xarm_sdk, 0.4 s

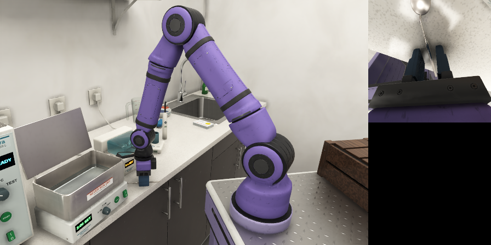R 573 -360 922, 0 0 -100, -7 -100 0, 24. Camera 642 581 1522, -21 -91 -35, -98 21 4
arm.set_servo_cartesian([572.7, -360.0, 922.2, -179.8, 0.3, -4.2])
arm.set_gripper_position(218)

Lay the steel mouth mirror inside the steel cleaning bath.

arm.set_servo_cartesian([572.7, -360.1, 922.5, -179.7, 0.4, -4.4])
arm.set_gripper_position(219)
